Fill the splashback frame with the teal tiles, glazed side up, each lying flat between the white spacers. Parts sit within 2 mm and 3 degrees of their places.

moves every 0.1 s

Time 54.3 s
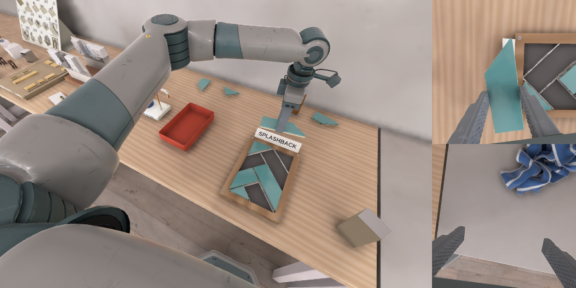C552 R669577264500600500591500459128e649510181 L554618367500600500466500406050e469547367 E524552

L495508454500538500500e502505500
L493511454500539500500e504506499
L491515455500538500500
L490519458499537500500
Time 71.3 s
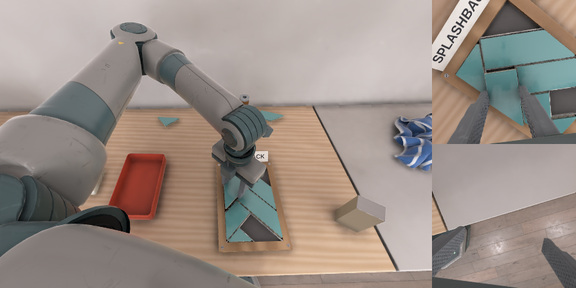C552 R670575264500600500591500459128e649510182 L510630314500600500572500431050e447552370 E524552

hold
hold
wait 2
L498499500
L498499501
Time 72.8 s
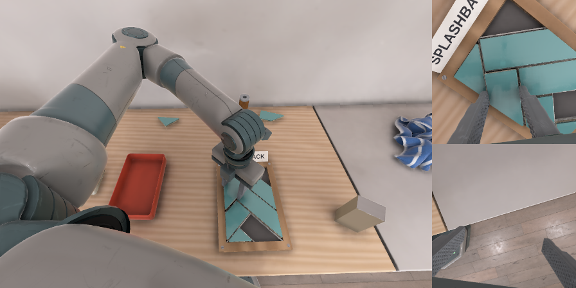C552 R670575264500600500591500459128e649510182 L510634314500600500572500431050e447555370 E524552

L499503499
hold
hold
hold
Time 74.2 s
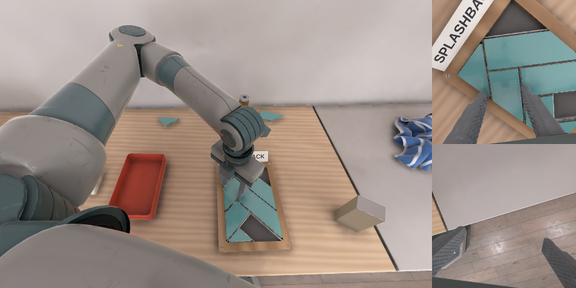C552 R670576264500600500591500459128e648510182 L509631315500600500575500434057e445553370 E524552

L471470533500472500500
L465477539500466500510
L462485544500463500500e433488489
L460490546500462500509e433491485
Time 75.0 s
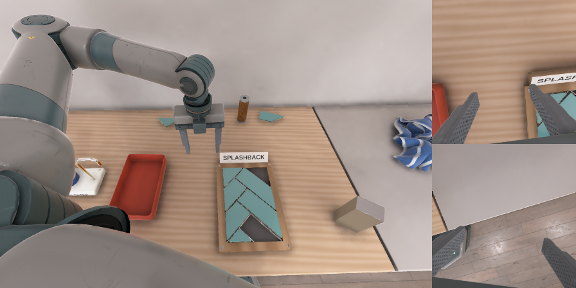C552 R670576264500600500591500459128e649511182 L485621345500600499599500512084e402546361 E524552

L458503549501462501500
L458504549501462500500
L458505549501462500500e466502479
L458506549501462500500e469500480
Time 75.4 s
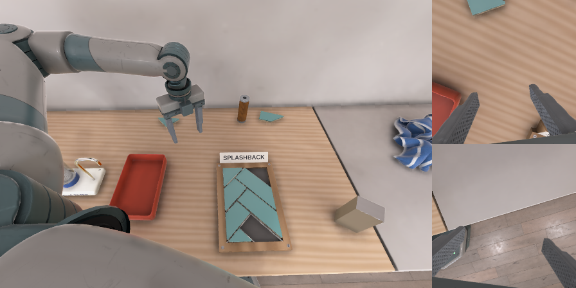C552 R670576264500600500591500459128e649511182 L472623360500600499586500551084e387547353 E524552

L458507549501462500500
L458508549501463500500
L459508548501463500500
L461509545501464500500
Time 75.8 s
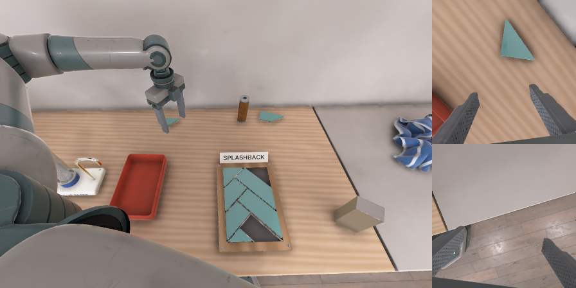C552 R670576264500600500591500459128e649511182 L456626379500600499550500587084e378548347 E524552

L467509538501468501500
L474509529501473501500
L484507519501481500500
L491505510501487500500
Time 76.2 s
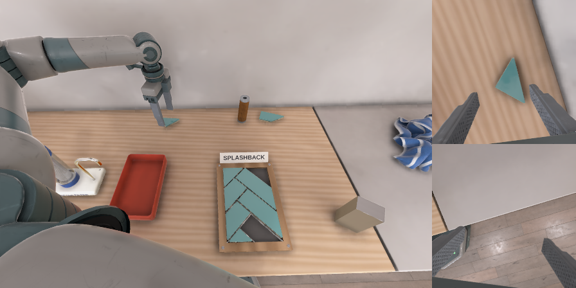C552 R670576264500600500591500459128e649511182 L447629391500600500517500599084e376550345 E524552

L496503503
hold
L499500499500499500500
hold
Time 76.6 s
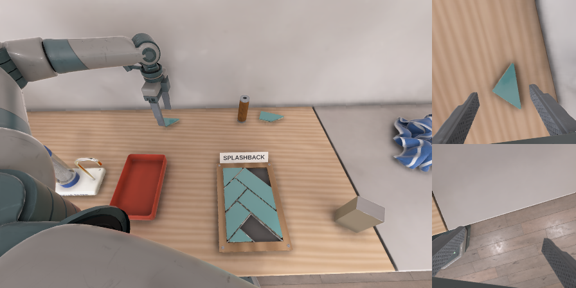C552 R670576264500600500591500459128e649511182 L446630392500600500512500599084e376550345 E524552

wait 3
L500499499
hold
hold
L501504499500500500497
L501509499500499500491
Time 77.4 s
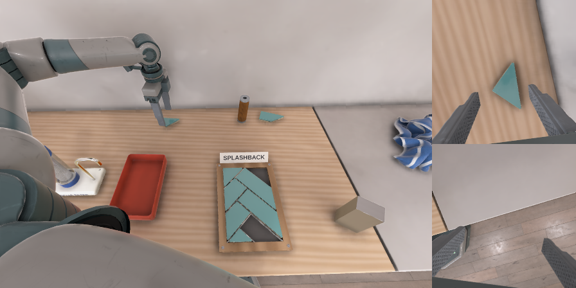C552 R670576264500600500591500459128e649511182 L446631392500600500511500599074e376550345 E524552

L501515500500498500500e505503504
L500517500500498500494e505502504
L500516500
L500513499501500500494
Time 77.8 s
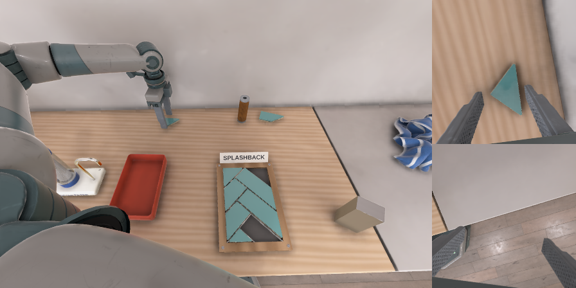C552 R670576264500600500591500459128e649511182 L446637392500600499509501600062e377551346 E524552

L500508499
L500505499
hold
hold
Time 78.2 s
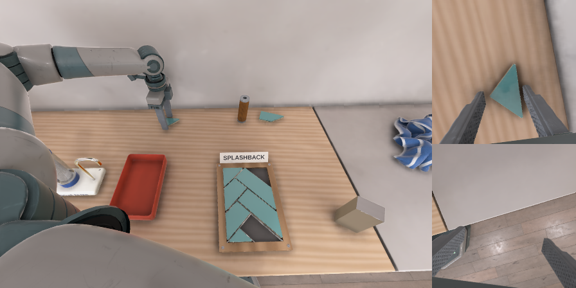C552 R670576264500600500591500459128e649511182 L447639392500600500509500600063e377552346 E524552

hold
hold
L499500499500500500460
L499500499500500500460
L499499499500500500460
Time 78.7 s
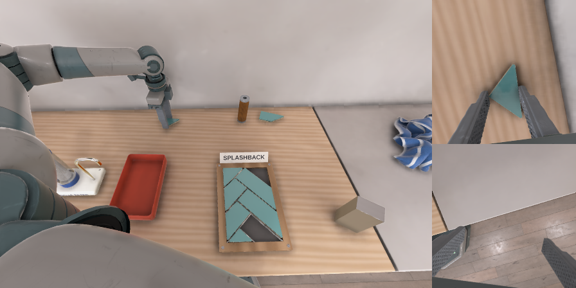C552 R670576264500600500591500459128e649511182 L446639392499600500509500600049e377552346 E524552

L499499500500500500490
L500495499500500500490
L501489499500502500490
L507478495500509500500
L514469489500519500500
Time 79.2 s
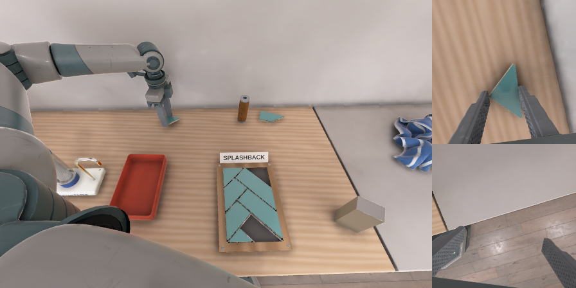C552 R670576264500600500591500459128e649511181 L448634391500600500515500599049e377551346 E524552

L522465484500529500500
L527468480500535500500
L531474479499538500500
L531479478499539500500e517491512
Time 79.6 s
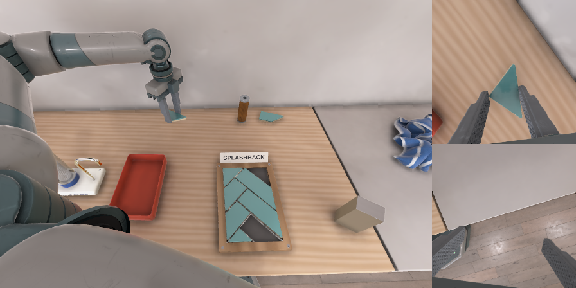C552 R670576264500600500591500459128e649511182 L457624385500600500554500584049e380548348 E524552

L531484477499540500500e518492513
L532486477500540500500e519491513
L532489477500540500500
L532490477500539500500
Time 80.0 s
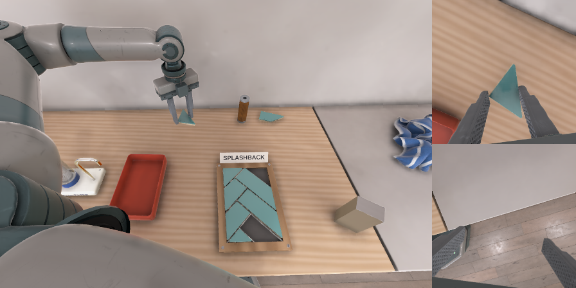C552 R670576264500600500591500459128e649511182 L469620377499600501587500549049e386545353 E524552

L532491477499539500500
L532493477499539500500
L533495476499540500500
L533496476500540499500e529496514
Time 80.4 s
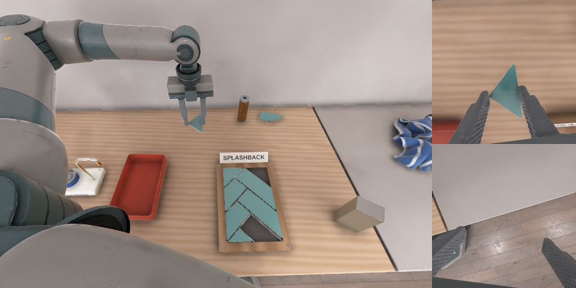C552 R670576264500600500591500459128e649511182 L480617369499600500600501503049e395544358 E524552

L533496476500539499500
L533497476500539499500
L534498476499539500500
L534499476500540500500
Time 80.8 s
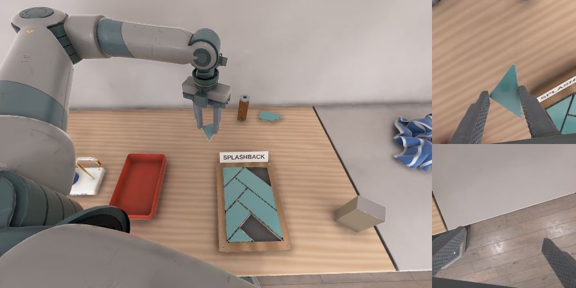C552 R670576264500600500591500459128e649510182 L492616361500600500590500456049e406542363 E524552

L534500477500540500500
L533501476500539499500
L533503476500539499500e538501510
L533504476500539499500e540501509
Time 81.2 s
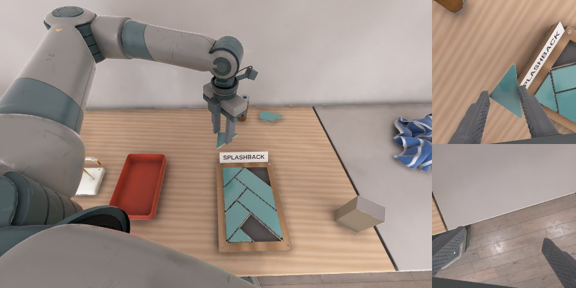C552 R670576264500600500591500459128e649511182 L504617353500600500559500420049e419544367 E524552

L534504476500540500500e544499508
L534506476500540500500
L534507476500540500500
L534506476500539499500
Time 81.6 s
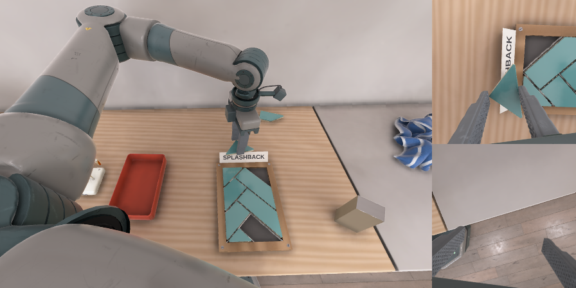C552 R670576264500600500591500459128e649510182 L517619345499600500515500401049e434544369 E524552

L533509476500539499500
L532511476500539499500
L532513477500539500500
L531514478500539500500
